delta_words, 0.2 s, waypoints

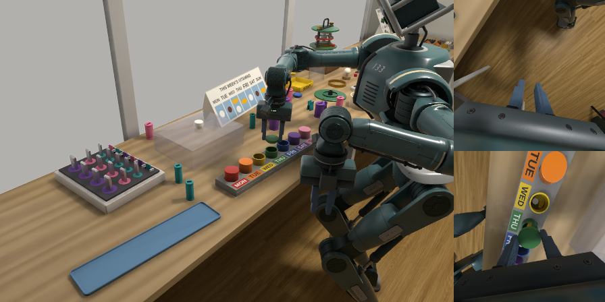R 154 586 1118, -1 100 1, -98 -1 21, 44. L 215 533 674, -1 100 0, 99 1 -16, 21. Base. Camera 685, 0 50 87, 100 0 0

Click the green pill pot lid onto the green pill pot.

R right 1 down 18 close 11
